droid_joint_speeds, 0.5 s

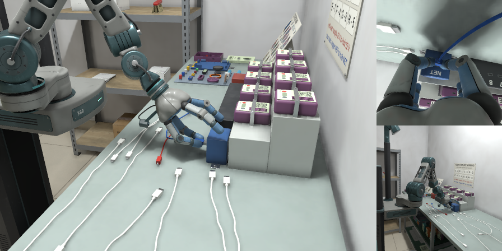R joints 70 -104 30 132 25 -20 -23, 552 -19 857, 71 0 -71, 37 85 38, 87, tips 0 -23 158, 15 0 155, 0 83 158, -87 0 158. Torso joints 576. Base. Camera 743 -795 1276, -26 86 -44, 96 28 -1

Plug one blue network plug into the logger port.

[0.05, 0.00, 0.06, -0.11, -0.04, 0.03, -0.07, 0.55, 0.000, 0.000, 0.000, 0.000, 0.000, 0.000, 0.000, 0.000, 0.000, 0.000, 0.000, 0.000, 0.000, 0.000, 0.000, 0.000]
